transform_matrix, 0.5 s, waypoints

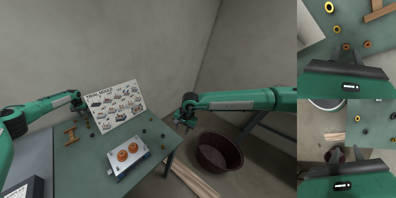R 496 -194 156, 0 -1 -100, 62 79 0, 44. L 731 529 41, 0 1 -100, -9 100 1, 41. Base. Camera 143 0 639, 81 -1 -59, -1 -100 0
right matrix: -0.787 0.617 0.004 0.496 0.617 0.787 -0.008 -0.194 -0.008 -0.004 -1.000 0.156; gripper: 0.044
left matrix: -0.996 -0.094 -0.003 0.731 -0.094 0.996 0.008 0.529 0.002 0.008 -1.000 0.041; gripper: 0.041
base: 0.000 0.000 0.000

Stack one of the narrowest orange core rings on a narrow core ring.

right matrix: -0.786 0.618 0.001 0.496 0.618 0.786 -0.006 -0.193 -0.004 -0.004 -1.000 0.156
left matrix: -0.996 -0.093 0.002 0.733 -0.093 0.996 0.011 0.529 -0.003 0.011 -1.000 0.015
